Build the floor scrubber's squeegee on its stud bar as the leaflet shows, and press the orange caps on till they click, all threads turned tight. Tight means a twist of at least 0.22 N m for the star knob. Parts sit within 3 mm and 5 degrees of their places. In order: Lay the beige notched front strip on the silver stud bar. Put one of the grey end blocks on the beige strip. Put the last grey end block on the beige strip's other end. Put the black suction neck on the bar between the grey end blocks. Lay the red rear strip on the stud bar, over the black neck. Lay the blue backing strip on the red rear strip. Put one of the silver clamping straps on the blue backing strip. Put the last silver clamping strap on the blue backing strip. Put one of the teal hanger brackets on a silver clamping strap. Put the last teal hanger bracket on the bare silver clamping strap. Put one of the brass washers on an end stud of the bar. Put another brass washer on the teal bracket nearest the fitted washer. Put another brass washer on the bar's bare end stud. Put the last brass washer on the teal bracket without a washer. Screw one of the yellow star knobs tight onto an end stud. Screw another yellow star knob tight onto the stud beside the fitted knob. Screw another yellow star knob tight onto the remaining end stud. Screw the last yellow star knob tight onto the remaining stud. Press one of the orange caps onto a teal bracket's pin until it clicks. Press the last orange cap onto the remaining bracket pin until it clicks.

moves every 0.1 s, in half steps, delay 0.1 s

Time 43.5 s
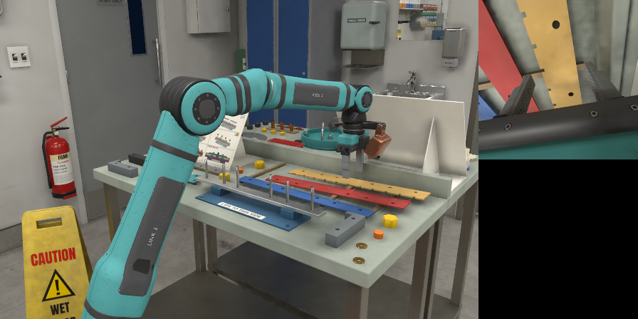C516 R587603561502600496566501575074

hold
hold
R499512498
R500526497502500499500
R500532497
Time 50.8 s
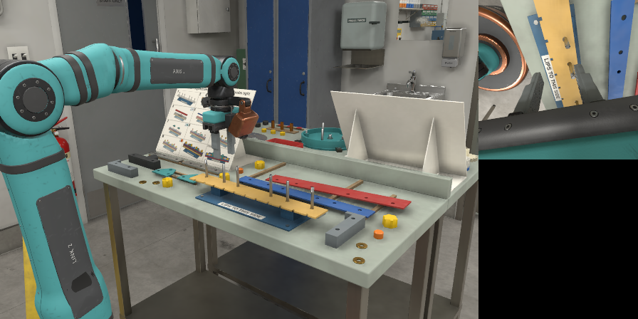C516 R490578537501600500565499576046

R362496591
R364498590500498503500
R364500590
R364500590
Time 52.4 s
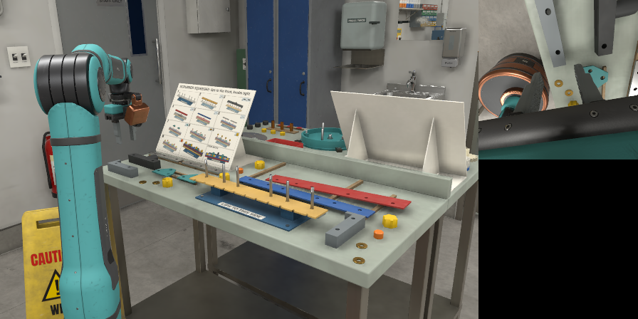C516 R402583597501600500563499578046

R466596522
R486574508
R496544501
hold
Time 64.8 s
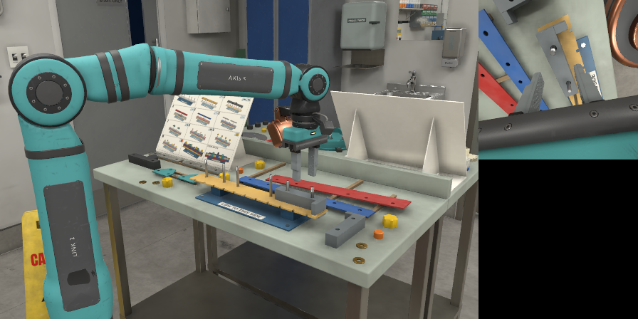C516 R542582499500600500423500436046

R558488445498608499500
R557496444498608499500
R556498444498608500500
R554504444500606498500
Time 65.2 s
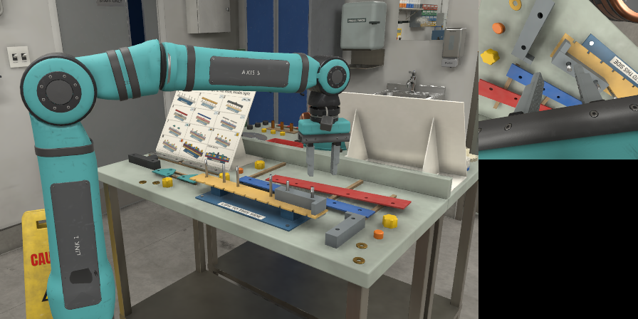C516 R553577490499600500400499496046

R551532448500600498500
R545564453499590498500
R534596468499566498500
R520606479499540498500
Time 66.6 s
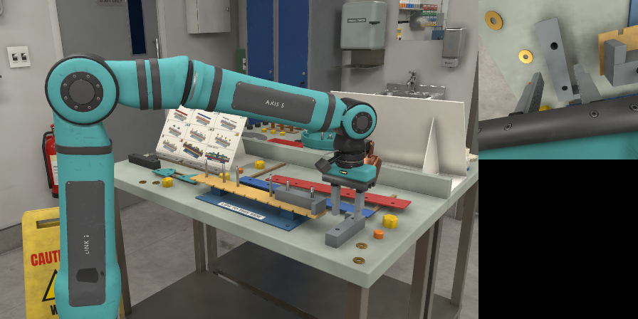C516 R564600479500600500425500566046

R499532498
R499548498
R497554500
R496544498
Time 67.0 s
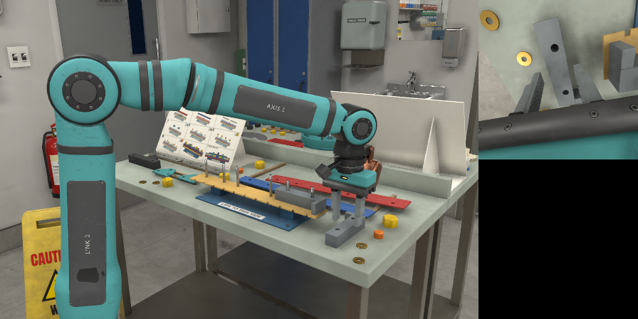C516 R565604479500600500425500566046

R497530500
hold
hold
hold
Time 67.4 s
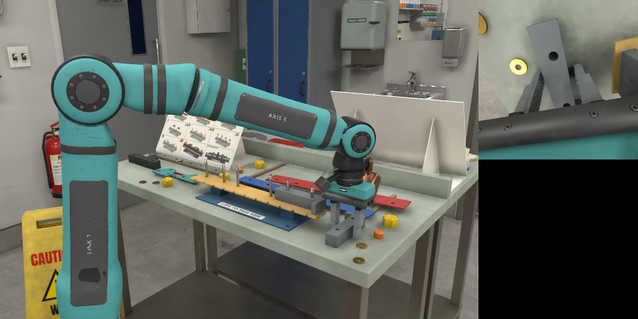C516 R564611479500600500425500566046

R497498500500500500460
R499498498500500500460
R499498498500500500463
hold
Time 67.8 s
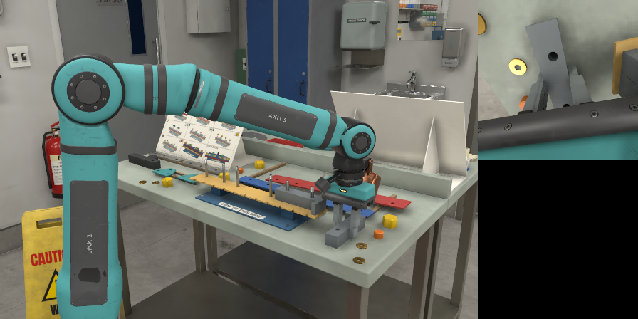C516 R564611479500600500425500566030

hold
hold
R496476498
R493450501500498500500
R490412506502496499500
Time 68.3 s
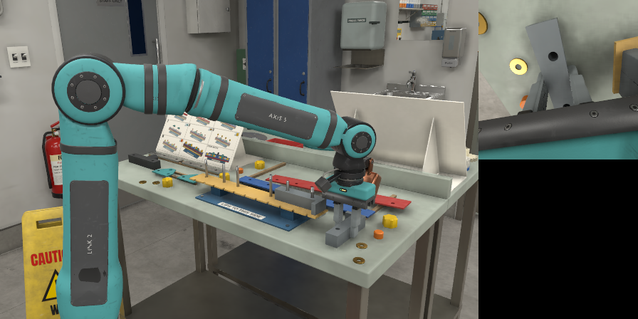C516 R565610479500600500425500566030

R481386514500490500500
R467370529500482500500
R448372544500472500500
R427392563500462500500
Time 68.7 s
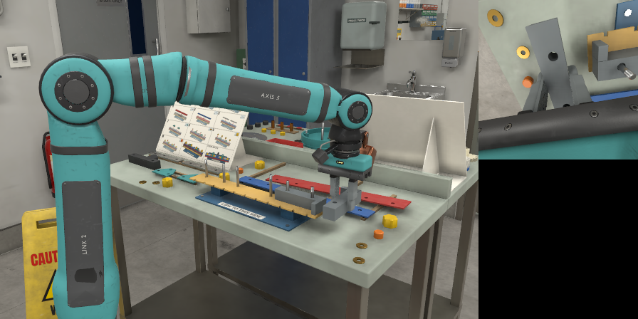C516 R561592482500600500420500561030

R408416577501452502500
R394448590501444502500
R387472597501440502500
R383488601501438502500
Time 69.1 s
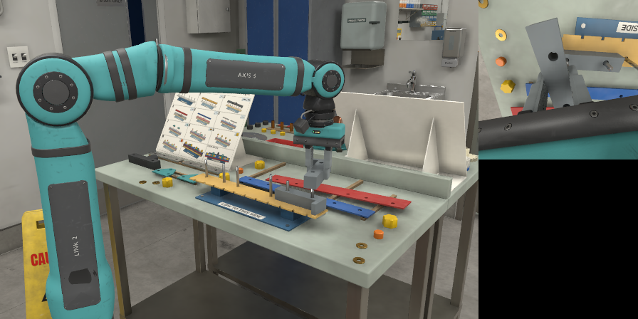C516 R547579494500600499407501537030

R383494601503436501500
R382498602502436501500
R380498600502436502500
R381500602502436502500
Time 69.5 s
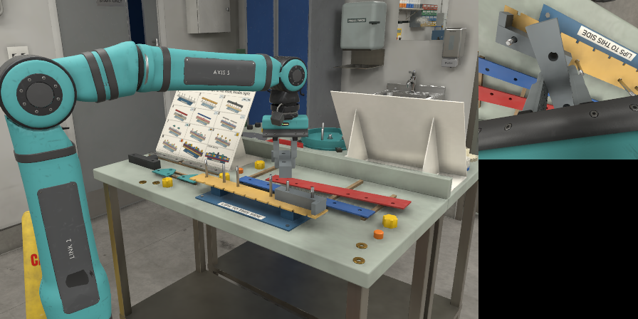C516 R528578511500600500400500502030

R382500601502436502500
R382498601502436500500
R381500602502436500500
R381500602502436501500
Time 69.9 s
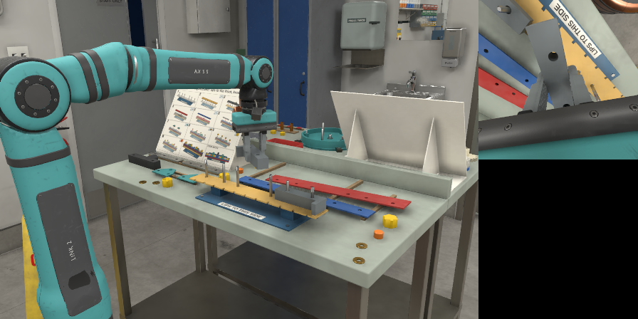C516 R512578525500600500404500471030

R383502602501436503500
R390506596501440503500
R400512586501446503500
R425518566502460501500
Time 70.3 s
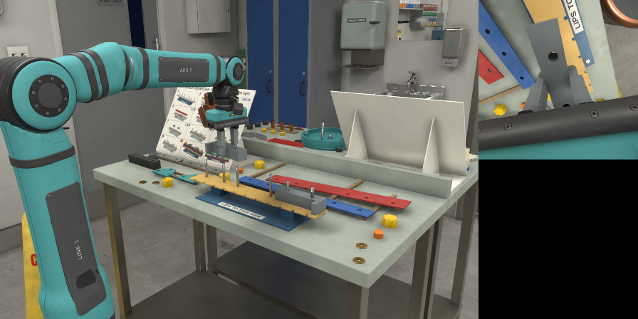C516 R491579544501600500423500436030

R449520543501472501500
R473516521
hold
hold
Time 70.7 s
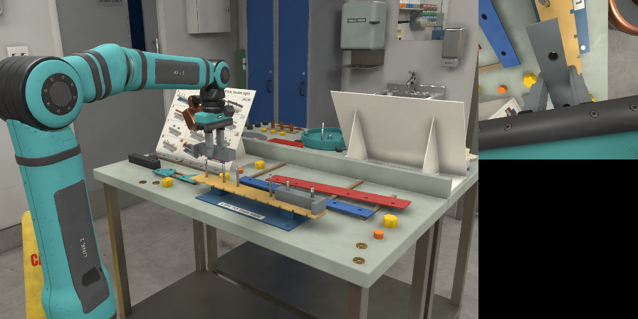C516 R483582551500600500434500425030

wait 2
R500498500
hold
R500498500
hold
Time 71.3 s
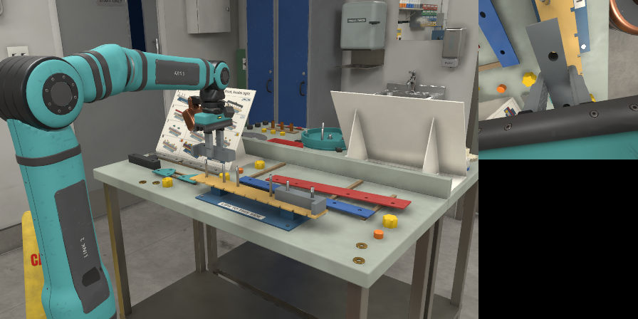C516 R483582551500600500434500425030

hold
R502508499
R502518499
R502524499
R499526498
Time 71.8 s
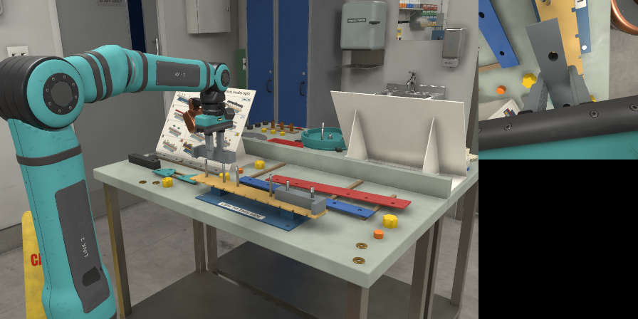C516 R483584551500600500434500425030

R499532498
R499542498
R499554498
R499560498
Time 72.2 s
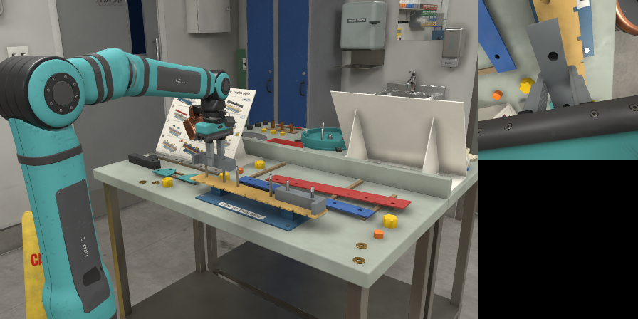C516 R483590551500600500434500425030

R499554498
R499542498
R499524498
hold
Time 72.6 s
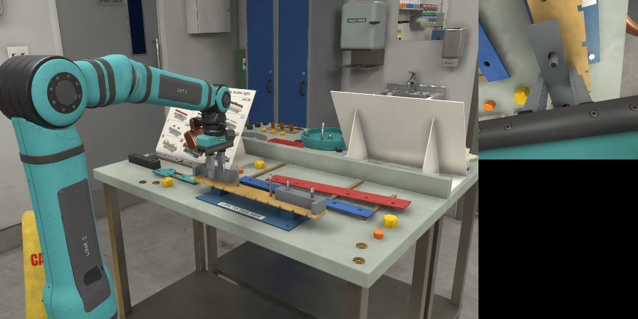C516 R483599551500600500434500425030

hold
hold
R500500497500500500510
hold
hold
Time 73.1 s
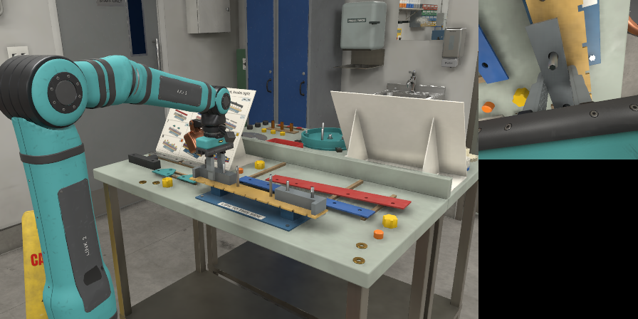C516 R483600551500600500434500425036

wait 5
R499496498
hold
hold
R499478498
R499454498
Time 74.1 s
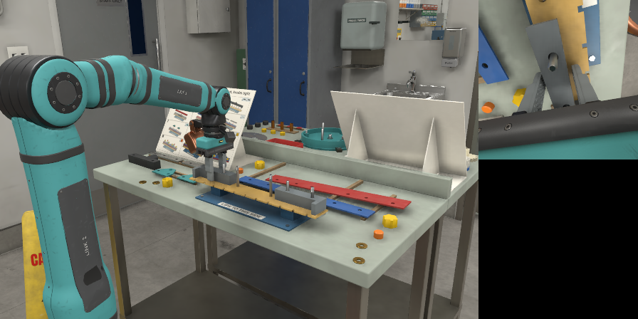C516 R483600551500600500434500425040

R499418498
R494394502500500500506
R470392526
R442408556
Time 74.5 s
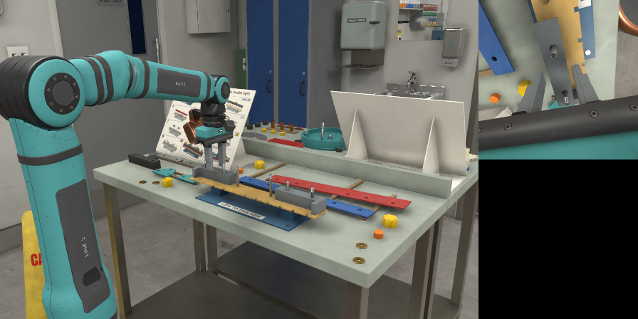C516 R483592551500600500434500425040

R415440582
R398468599
R391488606
R388496609
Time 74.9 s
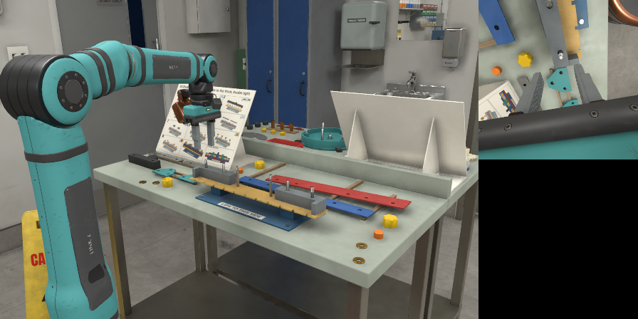C516 R472578563501600500434500425046

R386500610
R388500612
R386500610
R386500610
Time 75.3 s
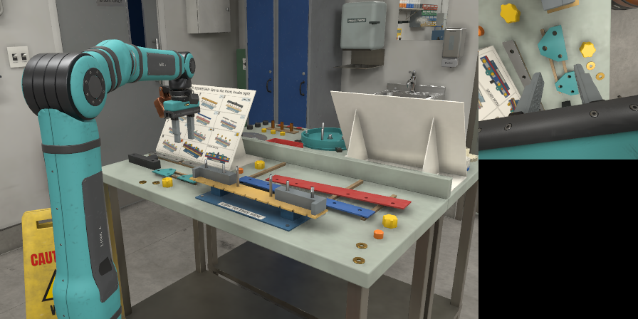C516 R454577581501600500434500425046

R386500610
R386500610
R389504610
R391512609
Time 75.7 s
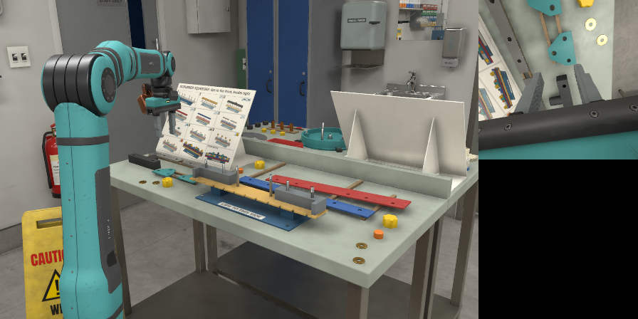C516 R436577599501600499434500425046

R400538598
R414568584
R442596556
R470610529
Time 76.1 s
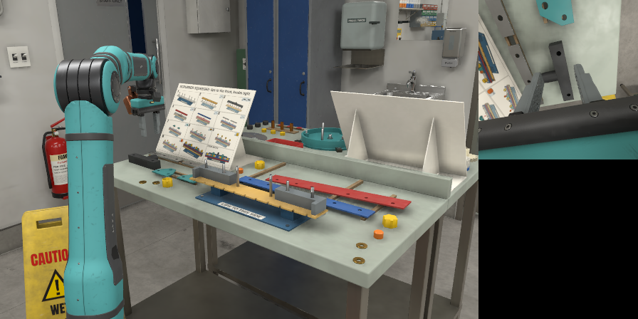C516 R421580614501600499434500425046

R489596509
R497572500
R499540498
R500518497
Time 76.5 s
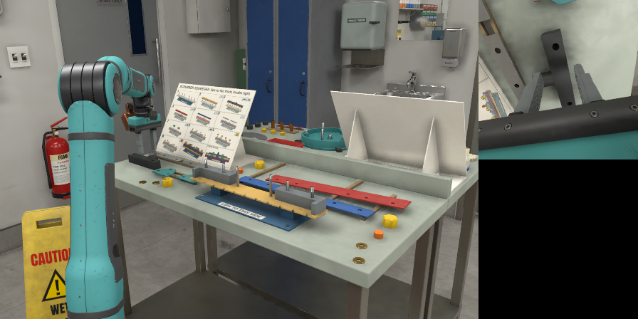C516 R415598619500600500434500425046

hold
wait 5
R502496496
hold
hold
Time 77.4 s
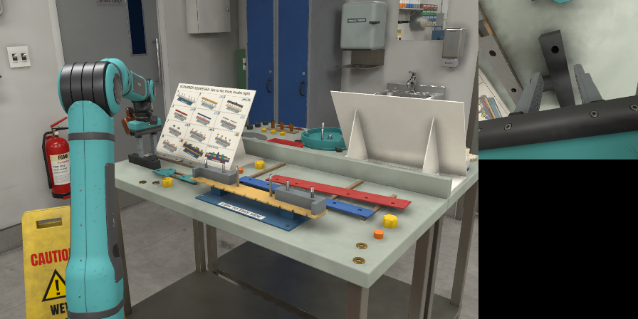C516 R415601619500600500434500425046

R500512497
R500530497
R500544497
R502548499
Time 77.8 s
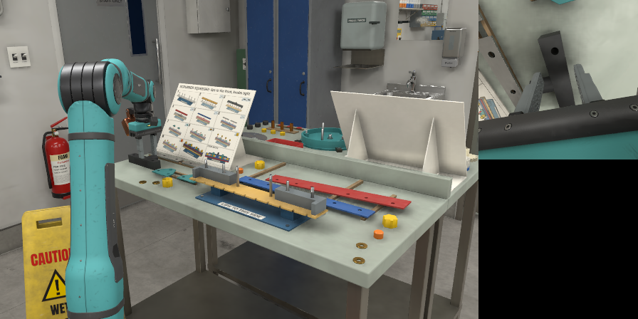C516 R415602619500600500434500425046

R502538499
R502526499
R500512497
hold
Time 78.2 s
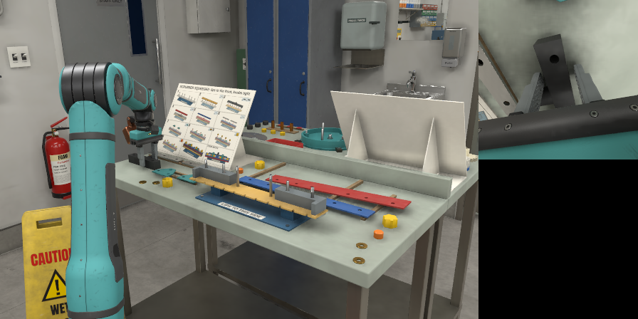C516 R415609619500600500434500425046

hold
R502498499500500500460
R502498499500500500460
R502498499500500500460
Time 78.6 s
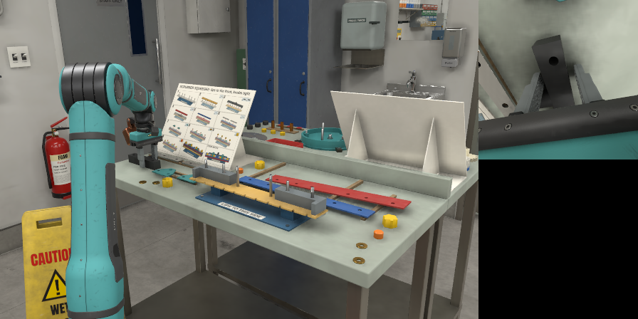C516 R415611619500600500434500425046

R500496497500500500490
R500496497500500500490
R500496497500500500490
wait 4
R503474497
R503446495
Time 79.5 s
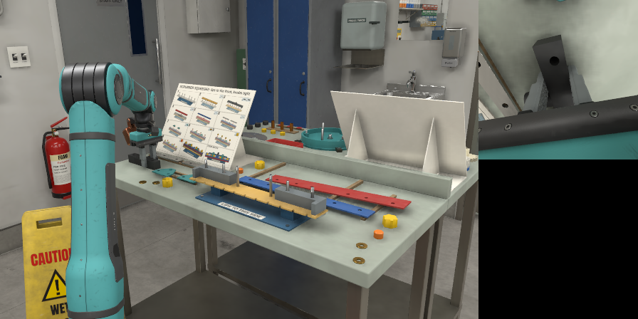C516 R415611619500600500434500425030

R511408488
R520380480
R537368463
R555368447
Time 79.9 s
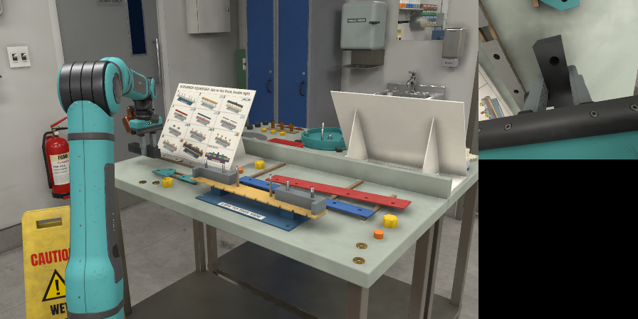C516 R417599618500600500434500425030

R574390427
R591414410
R603446396
R611470390
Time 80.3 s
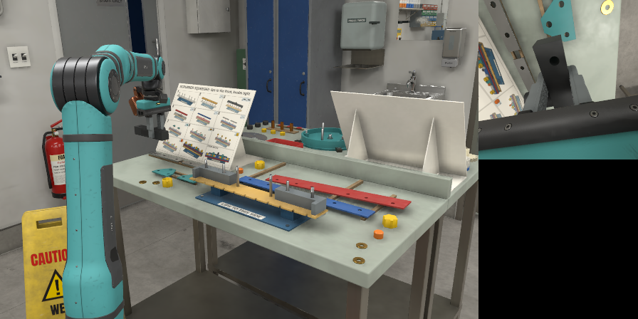C516 R429580606500600500434500425030

R614486387
R616494386
R616496386
R617498385
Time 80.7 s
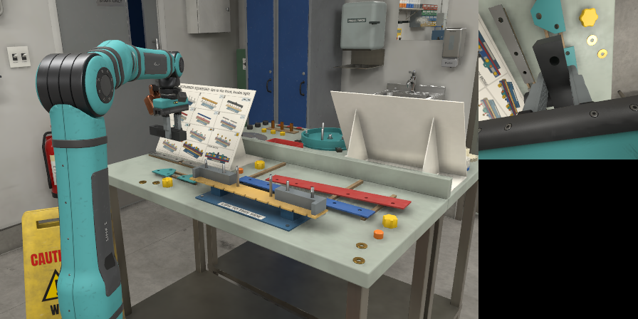C516 R447577588500600500434500425030

R618498386
R617498387
R617498387
R616498386
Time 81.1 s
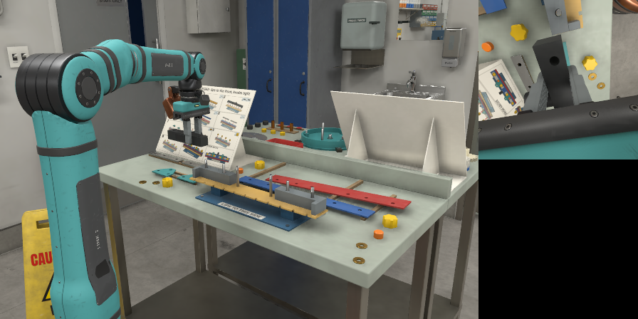C516 R466577570500600500434500425030

R615500386
R616500386
R616500386
R616498386
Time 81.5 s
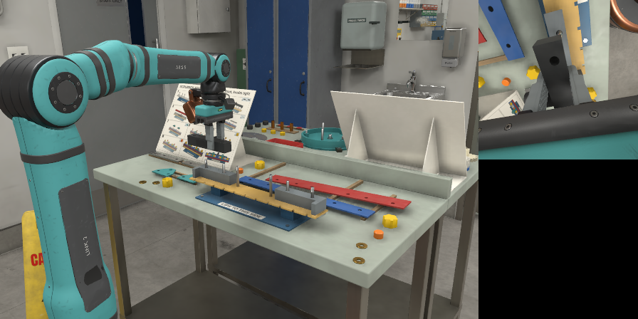C516 R485577552499600500434500425030

R616500386
R614502387
R608506393
R599510403
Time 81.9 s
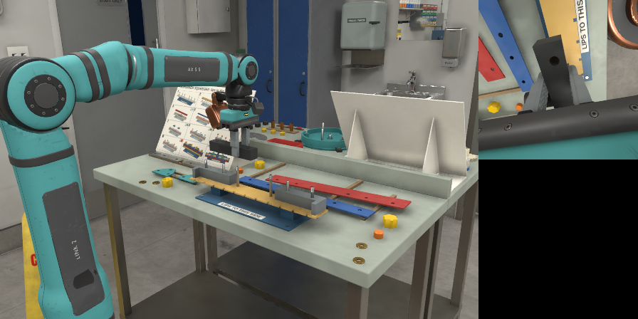C516 R502577536499600500434500425030

R576516426
R552520450
R527516473
hold
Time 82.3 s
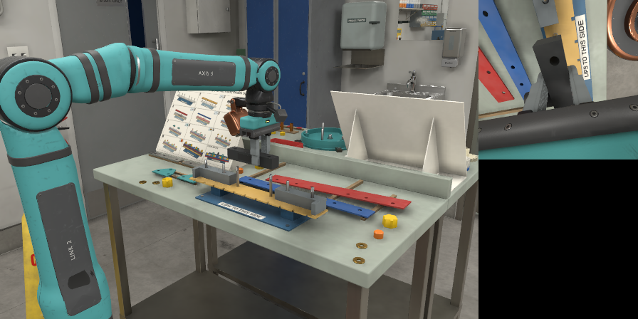C516 R516580522500600500434500425030

hold
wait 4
R496498498
hold
hold
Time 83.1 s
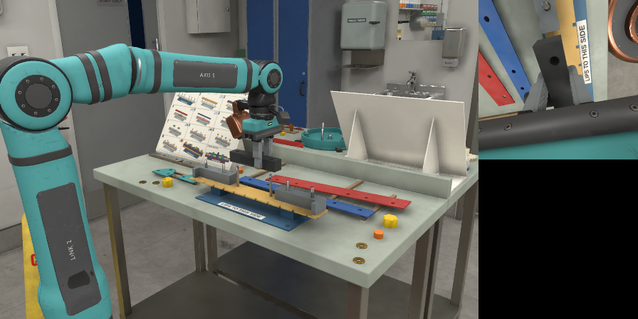C516 R517581521500600500434500425030

R497506500
R497514500499500498500
R497520500
R497522500
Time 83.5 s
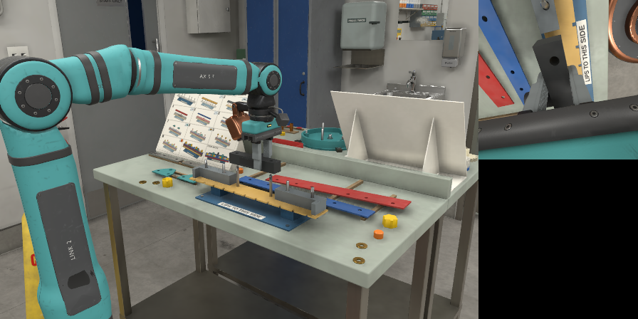C516 R517583522500600499434500425030

R499522498499500498500
R499526498
R499536498
R499548498
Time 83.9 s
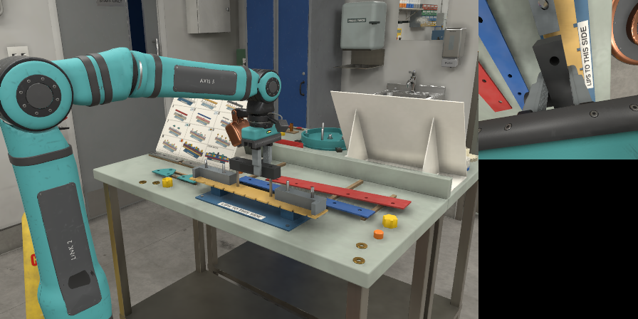C516 R517587522501600498434499425030

R499556498
R499558498
R499546498
R497534500
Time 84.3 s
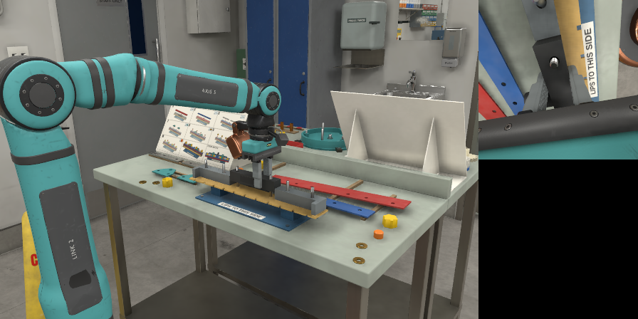C516 R517596522501600498434499425030

hold
R497506500
hold
hold
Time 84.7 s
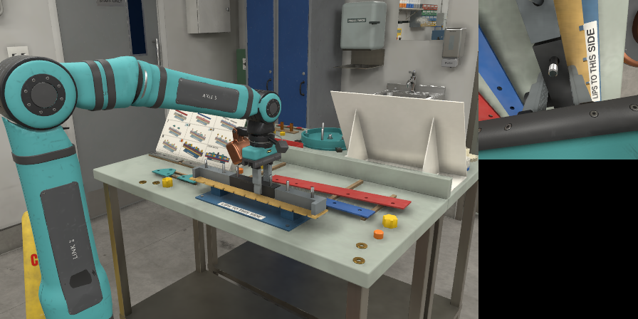C516 R517600522501600499434500425030

R499500498499500498510
hold
hold
hold
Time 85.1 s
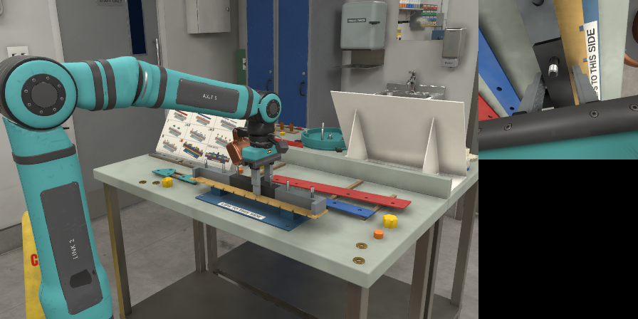C516 R517600522501600499434500425040

hold
hold
R499478498
R499452498
R499414498
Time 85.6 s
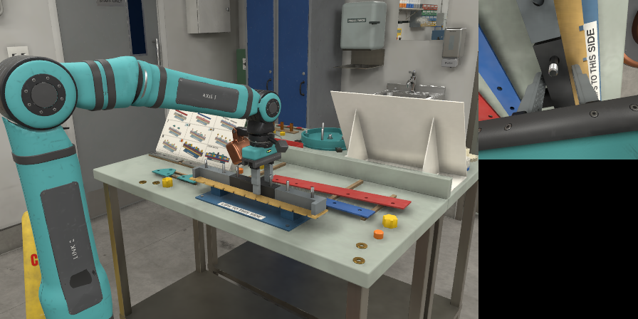C516 R517599522501600499434500425040

R505388503500500500534
R537388518
R578410538
R614446554499498498500
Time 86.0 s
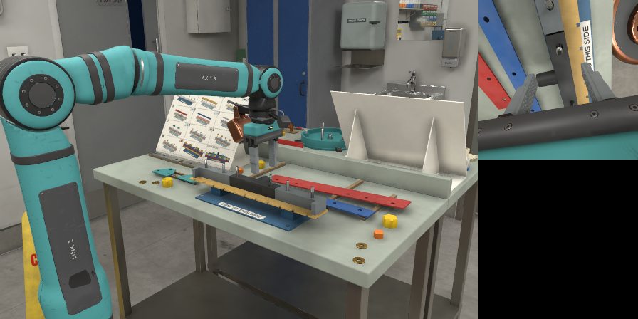C516 R518584522501600499434500425065

R636474564
R643490567499498498500
R645498567499498498500
R645506568499496498500
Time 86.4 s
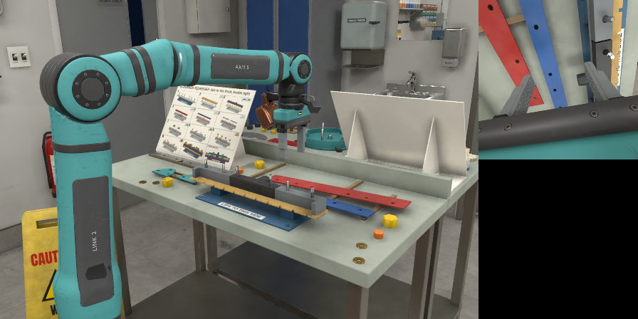C516 R541577534501600498435499424074

R641520566499496496500
R622554557
R592590545
R556616527
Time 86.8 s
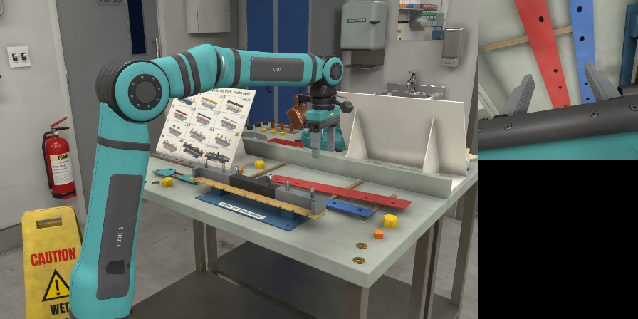C516 R561580543502600497436499423074

R526624512
R507604502
R499578498
R496542498
